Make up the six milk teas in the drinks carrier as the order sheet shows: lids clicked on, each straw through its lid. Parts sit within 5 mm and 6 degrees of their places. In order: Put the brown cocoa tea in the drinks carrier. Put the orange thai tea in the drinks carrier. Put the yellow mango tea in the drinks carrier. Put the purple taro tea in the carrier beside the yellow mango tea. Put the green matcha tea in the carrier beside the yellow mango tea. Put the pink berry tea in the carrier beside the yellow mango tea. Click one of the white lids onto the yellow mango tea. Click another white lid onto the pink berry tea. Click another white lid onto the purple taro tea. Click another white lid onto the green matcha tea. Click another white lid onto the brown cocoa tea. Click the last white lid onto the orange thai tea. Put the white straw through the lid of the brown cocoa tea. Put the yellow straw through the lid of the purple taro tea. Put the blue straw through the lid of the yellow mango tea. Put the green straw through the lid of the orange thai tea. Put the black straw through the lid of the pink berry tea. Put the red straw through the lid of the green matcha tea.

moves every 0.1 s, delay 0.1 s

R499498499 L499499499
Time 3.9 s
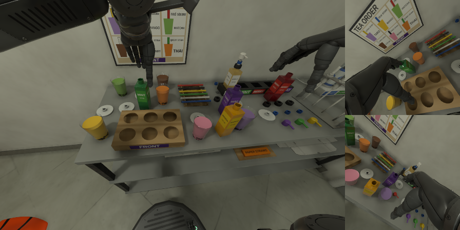C547 R588539329500600500478500598096t515488623i521606624m504606625r487607622l472604602e633533253 L482543337500600500522500402096t515512623i521394624m504394625r487393622l472396602e417514281 E488539

R499495498 L499495498e502503503
R500487497501500500500e500486494 L500486497501500500500e504508507
R500477496e500473489 L500477496e508509509
R499471497e499463487 L500472497e511506508
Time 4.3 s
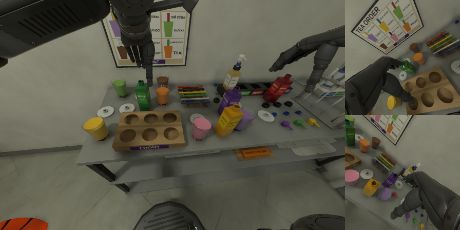C546 R588538330500600500478500598096t515488623i521606624m504606625r487607622l472604602e633533253 L482542338500600500522500402096t515512623i521394624m504394625r487393622l472396602e417518283 E488539

R499473498e498462489 L499473498e512502506
R499478500e499467492 L498479500e511502505
R499483501e500472494 L499484501e511503504
R498489502e501479496 L499491502e511508504
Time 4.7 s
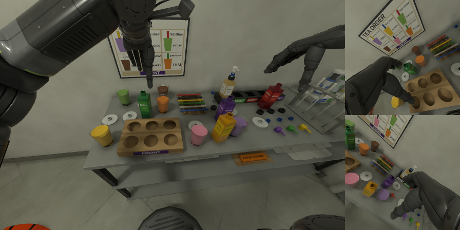C543 R587539336500600500478500598096t515488623i521606624m504606625r487607622l472604602e631528255 L481543343500600501522500402096t515512623i521394624m504394625r487393622l472396602e420530292 E488539

R498496501499500500500 L499498501499500500500e510511505
Le507509504
hold
hold
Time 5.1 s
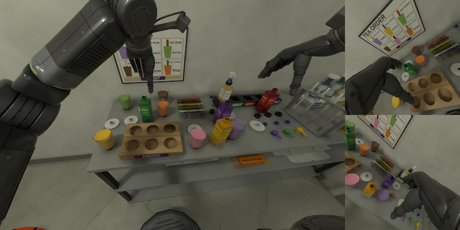C542 R586542338500600499478501598096t515488623i521606624m504606625r487607622l472604602e631526256 L480547346500600499522499402096t515512623i521394624m504394625r487393622l472396602e422538295 E488539

hold
hold
B501500499
R499499499 B502500496
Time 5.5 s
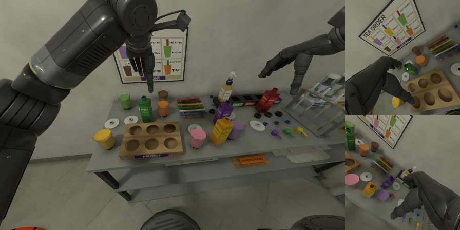C542 R586542338500600500478500598096t515488623i521606624m504606625r487607622l472604602e631526256 L480546346500600500522500402096t515512623i521394624m504394625r487393622l472396602e422538295 E488539

B503500493
B504500491
B506500489
B507500486
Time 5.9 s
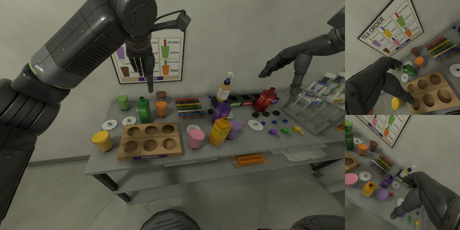C542 R586542338500600500478500598096t515488623i521606624m504606625r487607622l472604602e630526256 L480546346500600500522500402096t515512623i521394624m504394625r487393622l472396602e422538295 E488539

B508500484
B508500484
B508500484
B508500483
